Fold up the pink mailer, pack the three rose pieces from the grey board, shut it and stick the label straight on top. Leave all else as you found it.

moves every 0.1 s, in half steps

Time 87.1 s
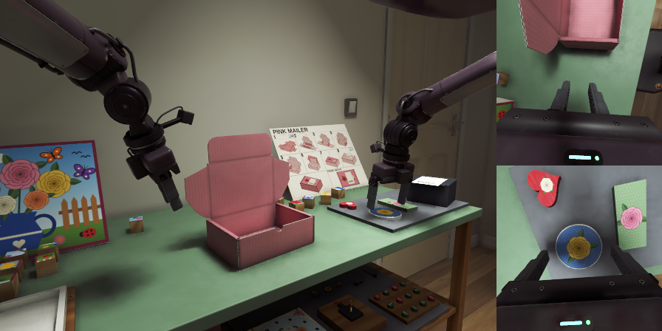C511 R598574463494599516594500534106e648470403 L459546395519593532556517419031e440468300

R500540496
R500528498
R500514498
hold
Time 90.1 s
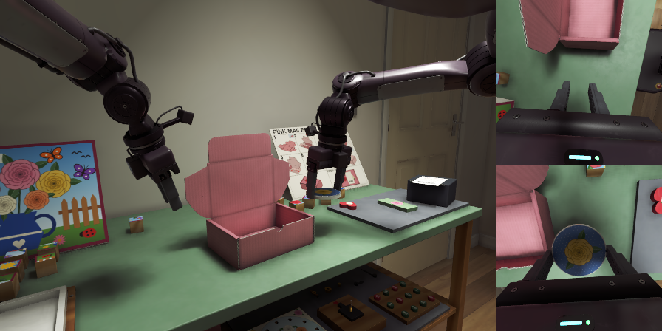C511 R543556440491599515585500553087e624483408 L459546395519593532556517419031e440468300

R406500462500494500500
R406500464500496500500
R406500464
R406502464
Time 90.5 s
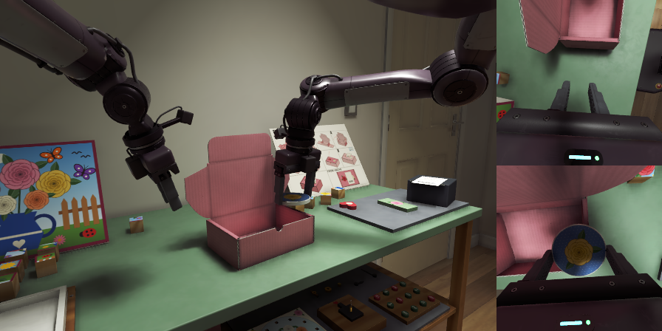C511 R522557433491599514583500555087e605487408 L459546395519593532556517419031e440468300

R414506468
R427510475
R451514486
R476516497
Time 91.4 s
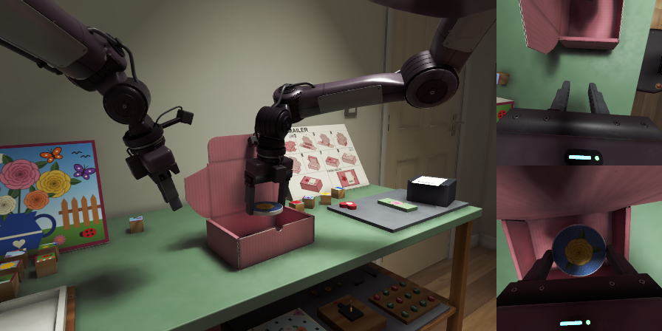C511 R506561429490599514583500555087e590488406 L459546395519593532556517419031e440468300

hold
R504498498
R506496498
R506496498
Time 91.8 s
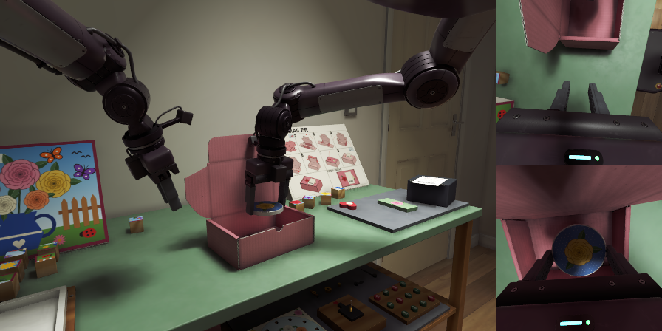C511 R507561429490599514583500555087e590488406 L459546395519593532556517419031e440468300

hold
hold
hold
R502512500
R500530500500498500500
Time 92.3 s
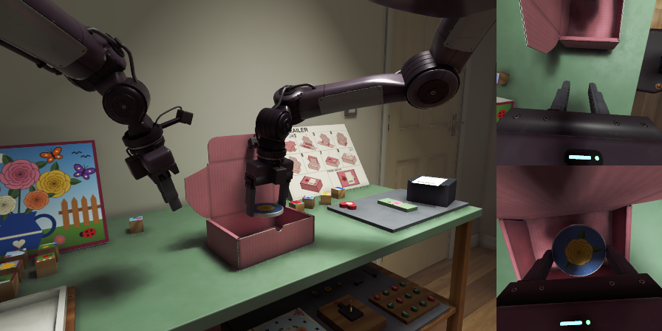C511 R507563429491599514583500555087e590488406 L459546395519593532556517419031e440468300

R500552500
R502566500
R504564500
R502550500502498502500e488496501
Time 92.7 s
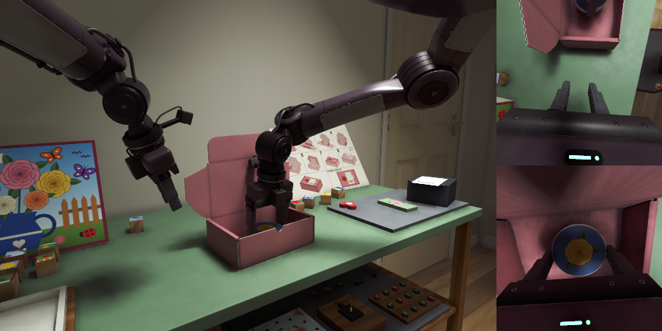C511 R507577429491599514583500556087e589488405 L459546395519593532556517419031e440468300

R502536500
R502524500500500502510
R502512498
R504502498500500500500
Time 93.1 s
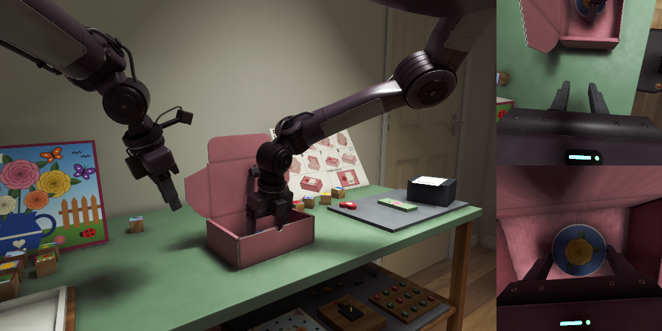C511 R506582429490598514583500556087e587488405 L459546395519593532556517419031e440468300

hold
hold
hold
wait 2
R504484500
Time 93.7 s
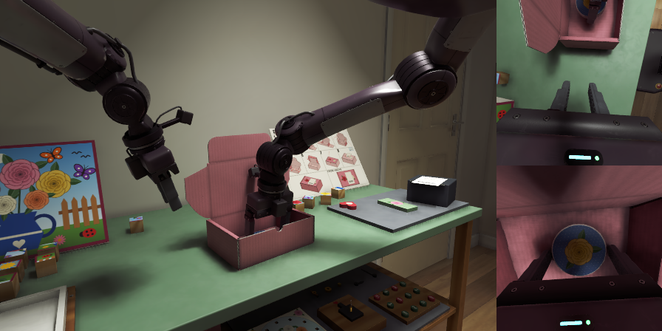C511 R506582429490598514583500556097e587488405 L459546395519593532556517419031e440468300

R504466498
R504440498
R508418498
R524410505e521494511
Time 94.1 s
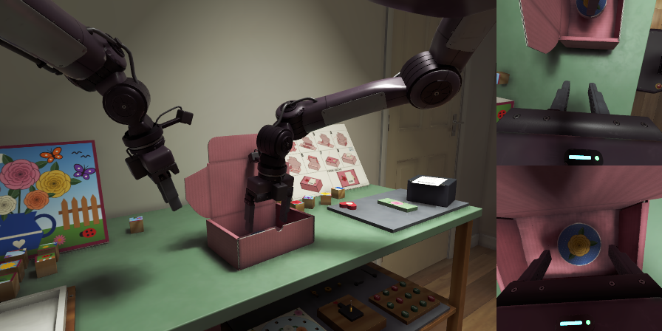C511 R507569428490598515583500556097e591488406 L459546395519593532556517419031e440468300

R547416514e529494515
R571440529
R592470540500500498497
R600490545500502500500
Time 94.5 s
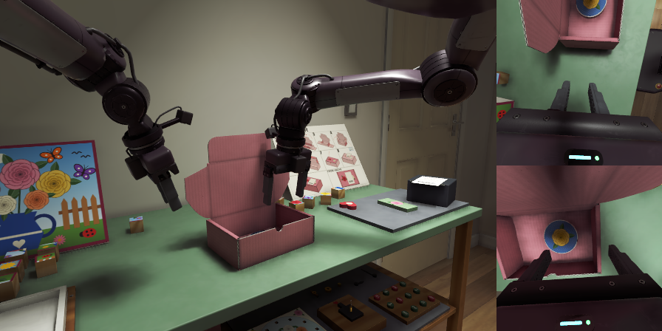C511 R521556434490598515583500556097e603487409 L459546395519593532556517419031e440468300

R600498543
R600500543498502500500
R600498545500504500493
R598498546500504500500
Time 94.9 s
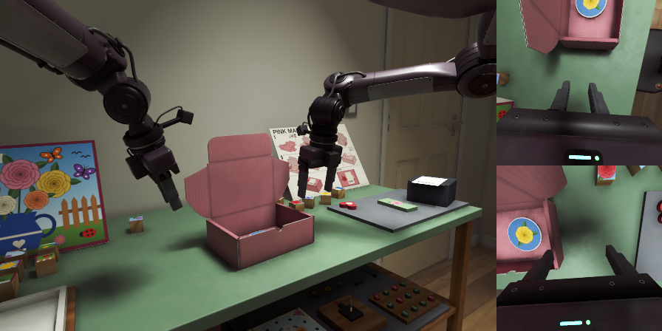C511 R543556444490598515584500555087e621483409 L459546395519593532556517419031e440468300

R598500546500504498497
R598500548500506500500
R596498550500506500497
R596498550500504500500
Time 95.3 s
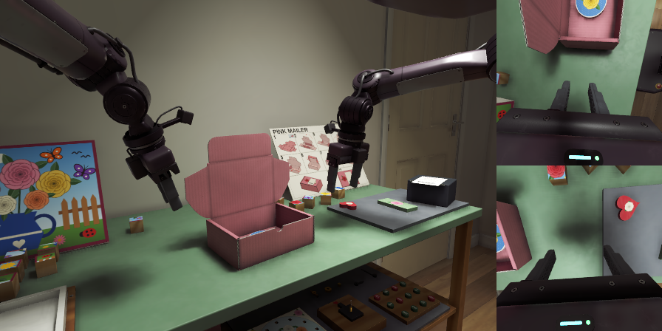C511 R564556455491598515586500551081e636476408 L459546395519593532556517419031e440468300

R596500548500504500497
R596500548500504500500
R596498548500504500496
R596498550502504500500e528464503
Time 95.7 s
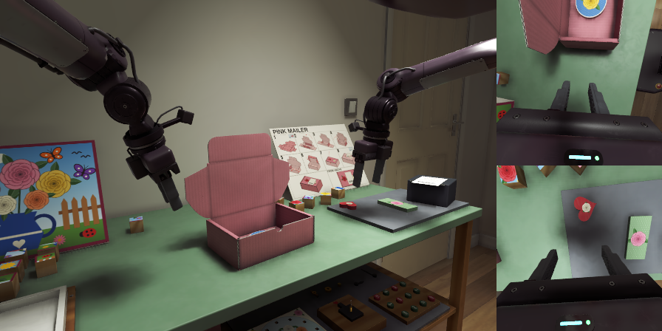C511 R586556466491599515587500549074e645468407 L459546395519593532556517419031e440468300

R596500548502504500500
R594500550500504500500
R590504546500504500500
R580520540
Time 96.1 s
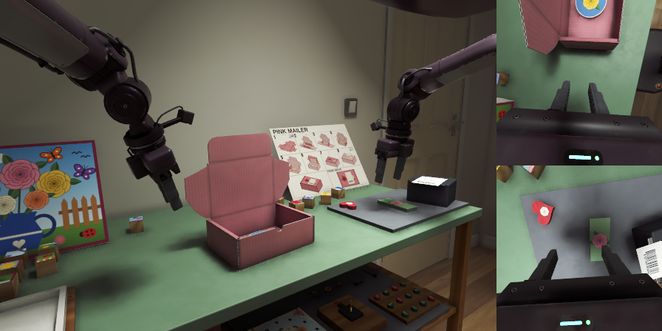C511 R607557478491598515589500546074e650462407 L459546395519593532556517419031e440468300

R563540529500502500500
R535542516
R512532503502502498500
R500516498
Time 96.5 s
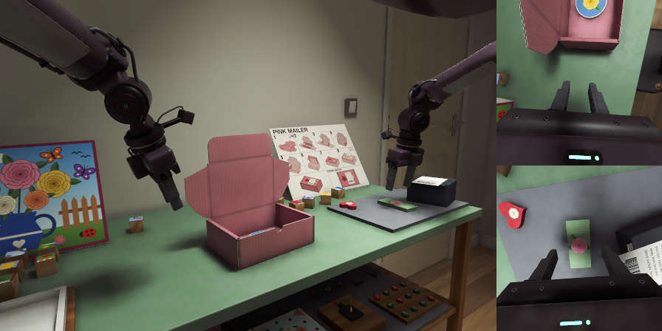C511 R616565483492598515589500545074e647465408 L459546395519593532556517419031e440468300

hold
hold
hold
hold
hold
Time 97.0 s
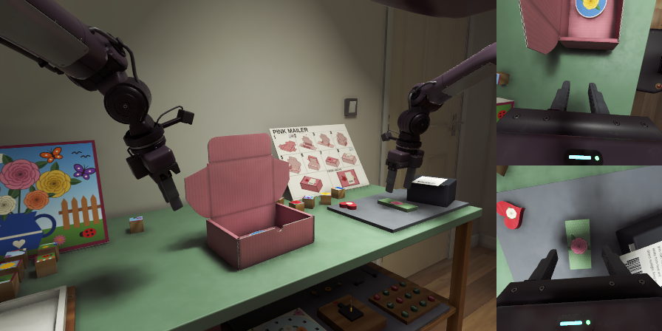C511 R616566482492598516589500545074e646465408 L459546395519593532556517419031e440468300

R498498496
R496498496
hold
hold
hold
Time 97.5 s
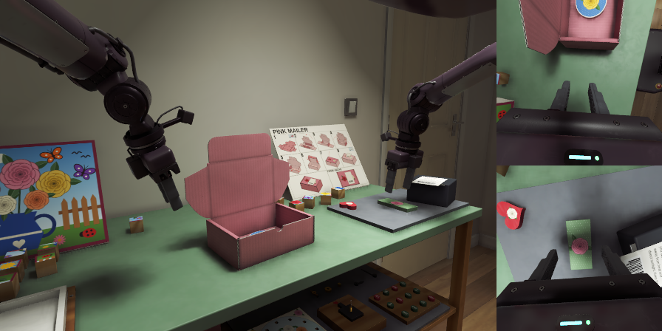C511 R615566482492598516589500545074e646466408 L459546395519593532556517419031e440468300

R502512498500500500492
R504530498
R502544496500502500500
R502548496
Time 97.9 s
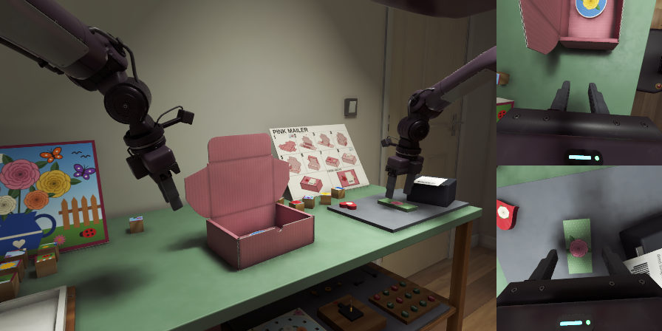C511 R616572482492598515590500545074e643469409 L459546395519593532556517419031e440468300

R500540498
R500526498500500500500
R500512496
hold
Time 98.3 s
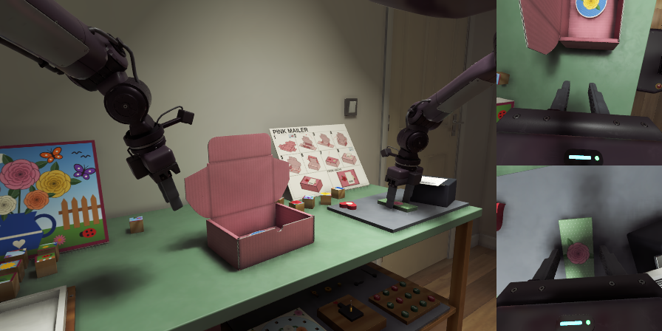C511 R616579482492599515590500544066e639472409 L459546395519593532556517419031e440468300

hold
R500498496500500500470
hold
hold
R500496498
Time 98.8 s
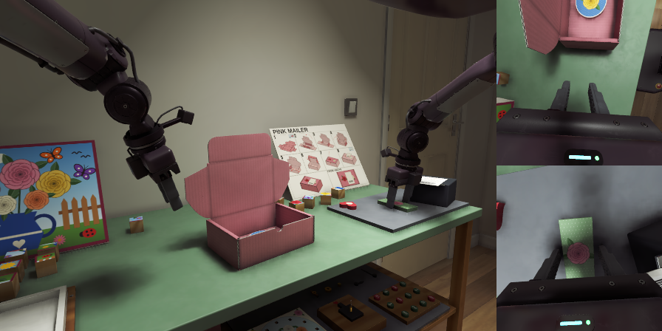C511 R616579482492599515590500544057e639472409 L459546395519593532556517419031e440468300

hold
hold
R500496498
R500484498
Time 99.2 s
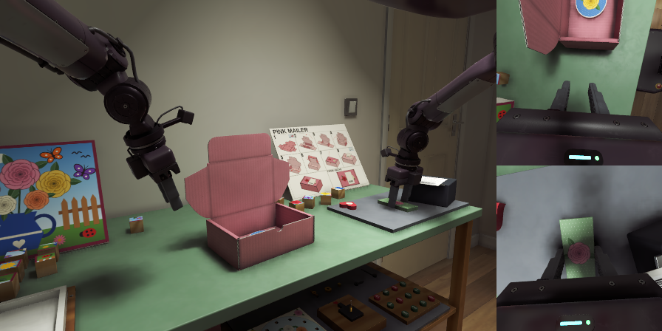C511 R616579482492599515590500544049e639472409 L459546395519593532556517419031e440468300

R500468498
R500444496
R496422492
R477414483500498500500
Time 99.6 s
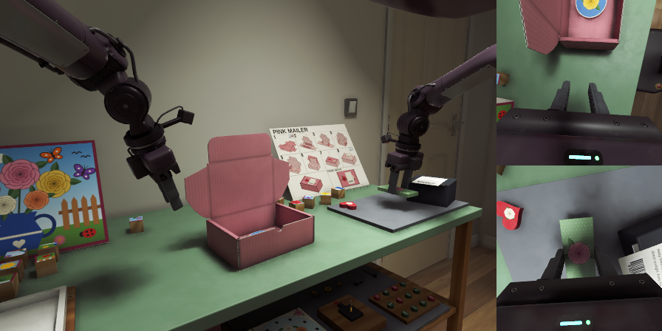C511 R615565482492598516590500544049e646467408 L459546395519593532556517419031e440468300

R457422470
R434446459500496500500
R418474452
R410492448500496500500
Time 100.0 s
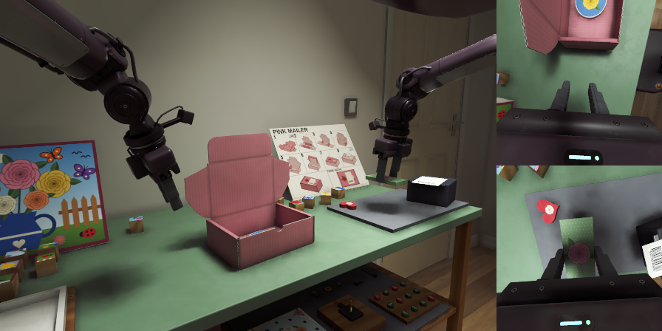C511 R599556473492598515588500547049e650463407 L459546395519593532556517419031e440468300

R407498446500494500500
R407498446e472526507
R409498446500496500500
R411498446500494500500
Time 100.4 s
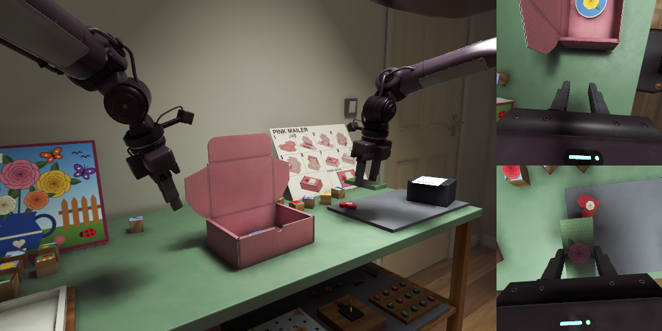C511 R579556461492598515587500550049e645469407 L459546395519593532556517419031e440468300

R409498446498494502500
R409498446498494502500
R410498448500494500500
R408500448
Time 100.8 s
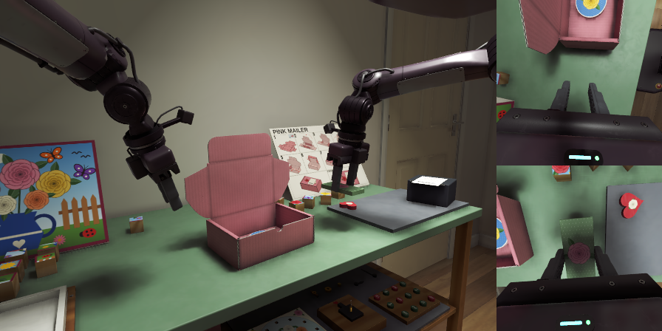C511 R559556450490599514584500554049e635477408 L459546395519593532556517419031e440468300

R408498450500496500500
R408498454500496500500
R408500456500496500500
R408502456
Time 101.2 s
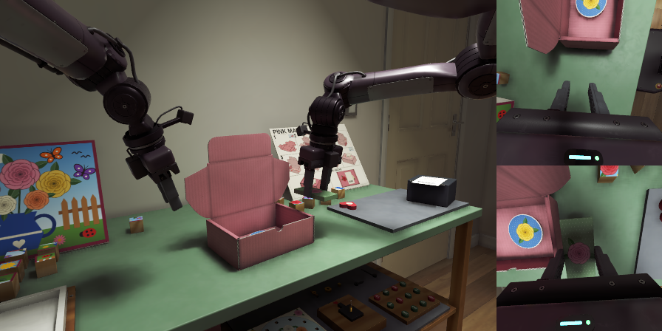C511 R537556440490599514583500556049e619484409 L459546395519593532556517419031e440468300

R406500456
R406500456
R408500460
R414506464
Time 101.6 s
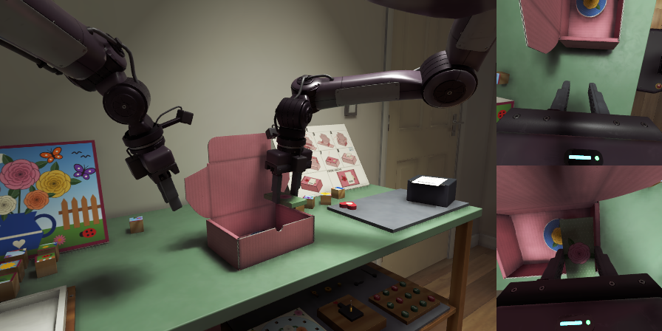C511 R516557432490599514583500556049e600488408 L459546395519593532556517419031e440468300

R425510469
R449516482
R476516495
R494512500
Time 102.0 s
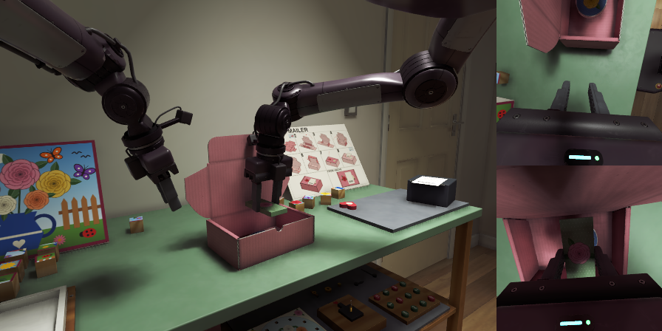C511 R506560428491599514583500556049e590488406 L458546395519593532556517419031e440468300

hold
hold
hold
hold
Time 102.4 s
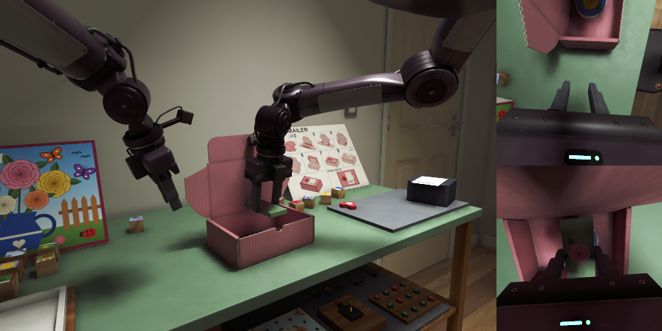C511 R506561429490599514583500556049e590488406 L459546395519593532556517419031e440468300

hold
R504498500
R506498500
hold
hold
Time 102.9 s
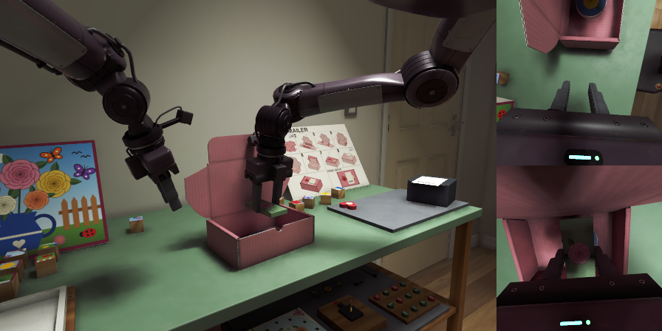C511 R507561429490599514583500556049e590488406 L459546395519593532556517419031e440468300

hold
R504510500
R504526500
R504546500
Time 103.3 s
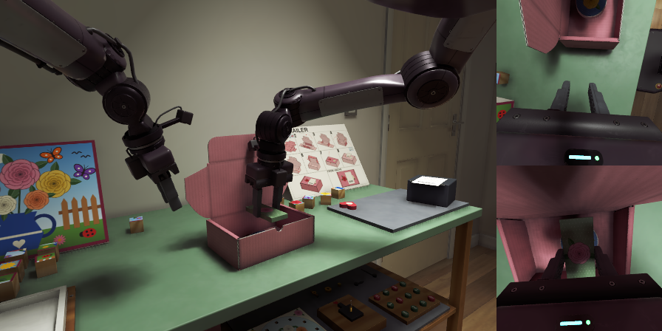C511 R507565429491599514583500556049e590488406 L459546395519593532556517419031e440468300

R502558500e494496502
R502554498e490496502
R502542500502500502500
R502532498
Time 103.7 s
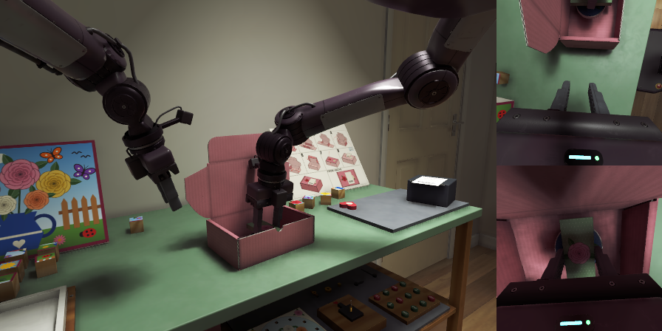C511 R507577429490598514583500556049e589488406 L459546395519593532556517419031e440468300

R502522498500500500510
R504510498
hold
hold
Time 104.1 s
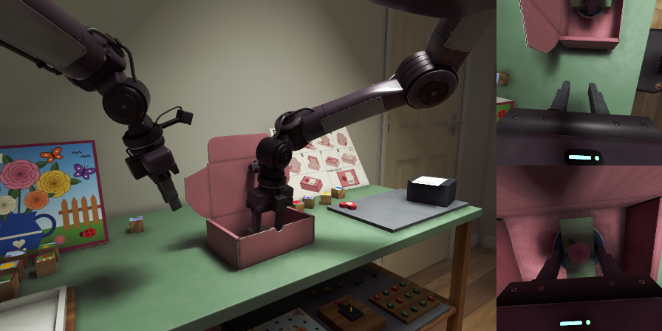C511 R507579429491599514583500556059e588488406 L459546395519593532556517419031e440468300

R502498500
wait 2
R504486498
R504468498
R506446498
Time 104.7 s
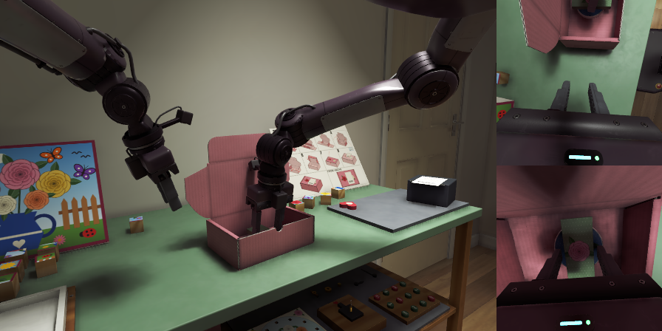C511 R507576429491599514583500556059e589488406 L459546395519593532556517419031e440468300

R510428498
R526420509
R545424520500500500503e529492515
R568448535
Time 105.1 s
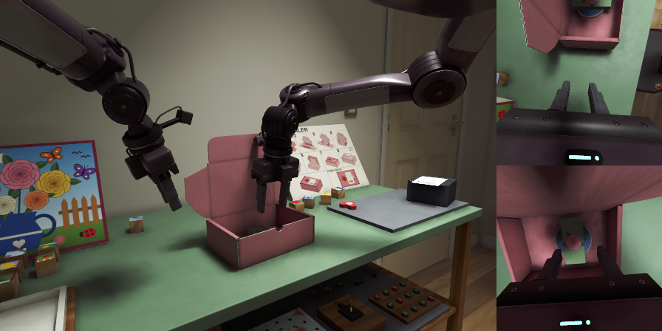C511 R512559430490598515583500556059e595488407 L459546395519593532556517419031e440468300

R582474548500500500505
R590492552500502500500
R590496552
R588498552500502498500
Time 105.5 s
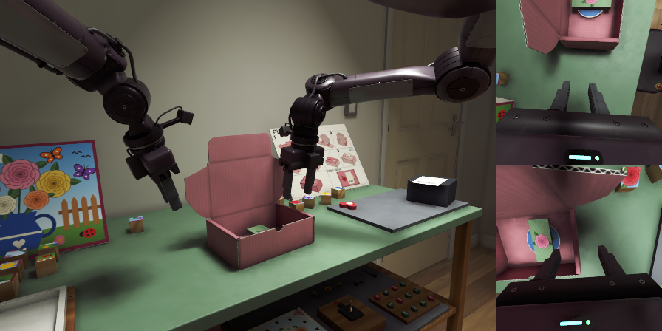C511 R530556442490598515583500555064e610485410 L459546395519593532556517419031e440468300

R586500552500504498504
R585500556
R583498560500502500503
R579498564
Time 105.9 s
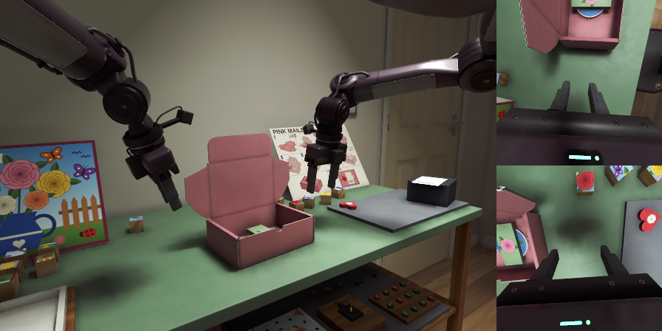C511 R549556454491598515584499554071e623480411 L459546395519593532556517419031e440468300

R573498569500504500500
R569500573
R568498575500502500504
R565502573500502500500
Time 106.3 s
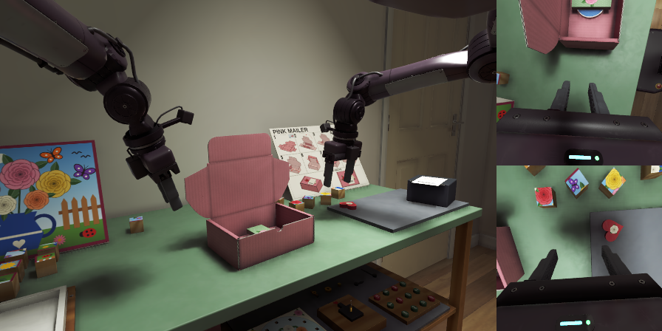C511 R564556471491599515585500552075e628475413 L459546395519593532556517419031e440468300

R563506573
R555524560500502500500
R542540544
R521542521502502500500
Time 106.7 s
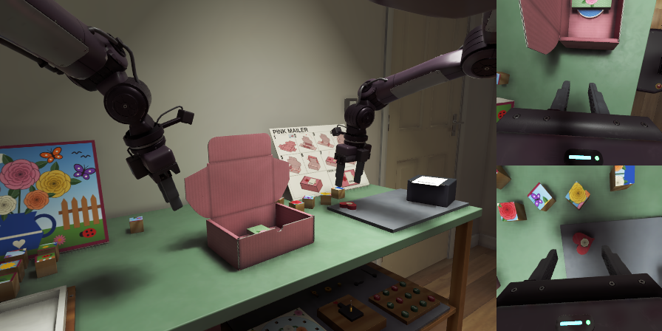C511 R576562484491599514586500551075e626473416 L459546395519593532556517419031e440468300

R506530506
R502516496
hold
hold
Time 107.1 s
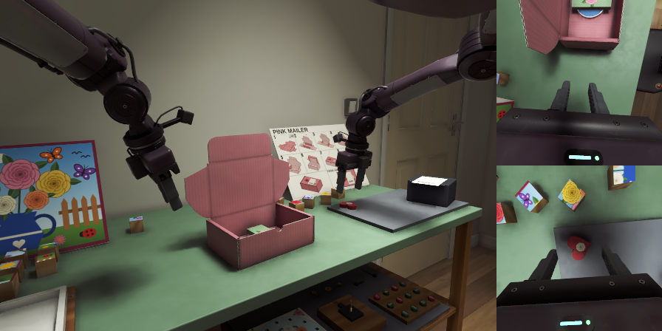C511 R577566485491598515586500550075e625474416 L459546395519593532556517419031e440468300

hold
hold
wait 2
R498496498
hold
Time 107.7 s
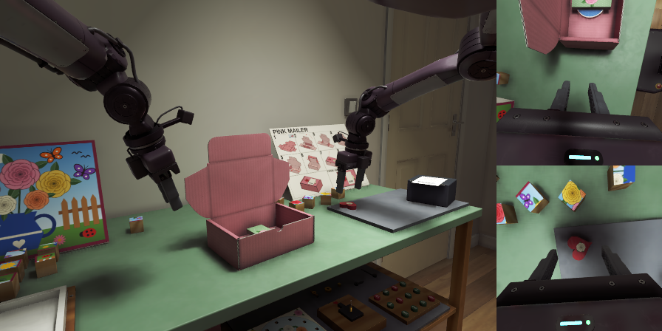C511 R577566485491598515586500550075e625474416 L459546395519593532556517419031e440468300

hold
hold
R506514496500484500492
R510532496500468500500
R510544496500466500500
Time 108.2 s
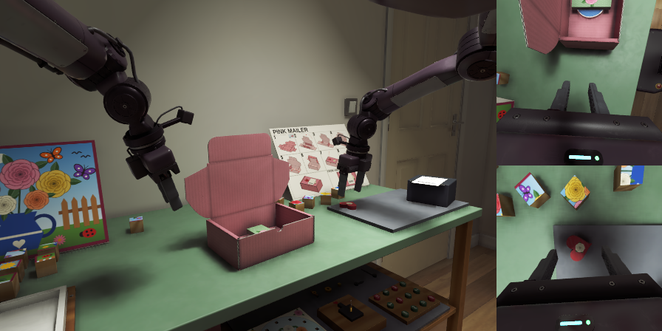C511 R578570485490598514580500560075e624474416 L459546395519593532556517419031e440468300

R506548496500472500500
R502540496500484500500
R502528496500494500500
R500514496
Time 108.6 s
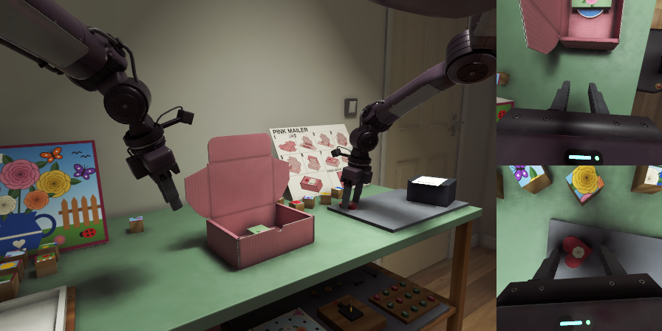C511 R578579485488599512571500571067e619476417 L459546395519593532556517419031e440468300

hold
hold
R502498498500500500470
hold
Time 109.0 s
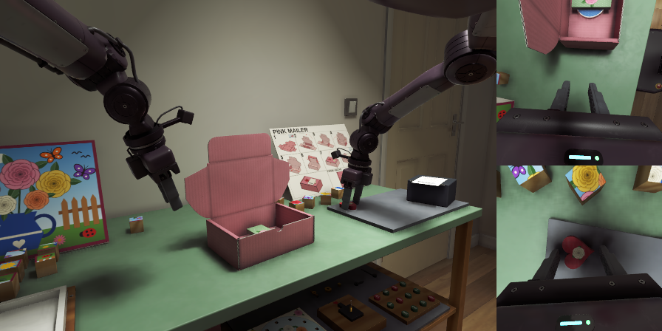C511 R579579485488599512571500571067e618476417 L459546395519593532556517419031e440468300

hold
hold
hold
hold
